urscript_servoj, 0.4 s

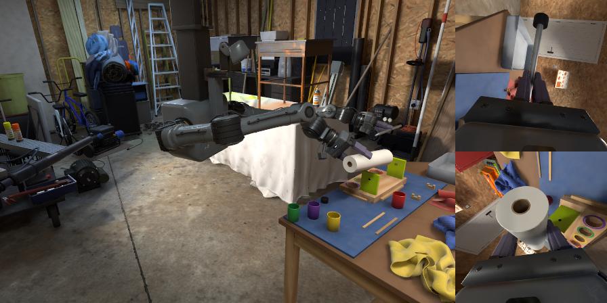R joints 105 15 -94 76 -53 -26 65, 732 10 198, 81 21 -55, -59 27 -76, 59. L joints 62 59 -46 77 -23 -22 -20, 773 499 190, 97 7 -24, 24 -9 97, 11. Torso joints 179. Base. Camera 868 -1062 613, -52 78 -35, 84 54 -4
servoj([1.8378, 0.2612, -1.6481, 1.3337, -0.9177, -0.4591, 1.1420]) # right
rq_move(95) # right
servoj([1.0785, 1.0321, -0.8084, 1.3421, -0.4067, -0.3858, -0.3544]) # left
rq_move(225) # left
set_torso([0.179])
set_base([0.000, 0.000, 0.0000])

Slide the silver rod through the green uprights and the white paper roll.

servoj([1.8206, 0.1544, -1.6382, 1.1853, -0.8539, -0.4140, 1.0652]) # right
rq_move(122) # right
servoj([1.1220, 0.9133, -0.8413, 1.2077, -0.3613, -0.3799, -0.4293]) # left
rq_move(254) # left
set_base([0.000, 0.000, -0.0002])
